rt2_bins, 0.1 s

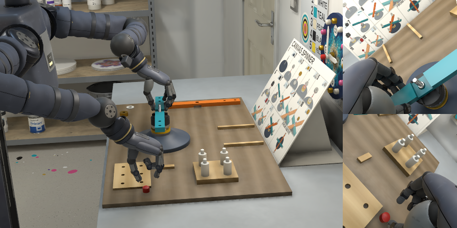R 397 -374 910, 1 0 -100, 96 28 1, 19, tips 15 23 124, 15 70 125, 6 44 75, -10 40 67, -22 39 59. L 445 -15 964, 0 -2 -100, -100 7 0, 21, tips 15 -29 124, 21 -65 125, 4 -65 125, -13 -65 122, -28 -61 109. Base. Camera 409 -1687 1569, 4 93 -35, 100 -6 -4

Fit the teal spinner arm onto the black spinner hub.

0 128 128 128 128 128 128 205 128 128 128 128 128 128 128 128 128 128 128 128 128 128 128 127 128 128 128 128 128 239 128 128 128 128 128 128 128 128 128 128 128 128 128 128 128 128 128 128
